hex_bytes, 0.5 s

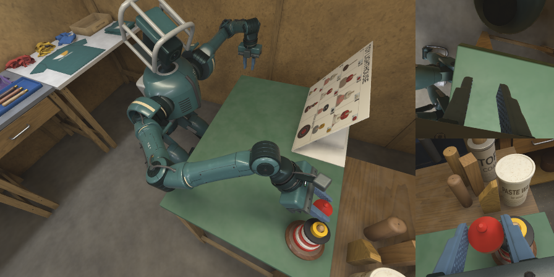R 221 507 146, 69 65 -33, -44 0 -90, 41. L 146 625 941, 0 100 1, 89 1 -46, 32. Base. Camera 1506, -10 79 60, 99 13 0

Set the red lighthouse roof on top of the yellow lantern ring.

7E999E8A57C4806838B87800800800800800800B60800800800
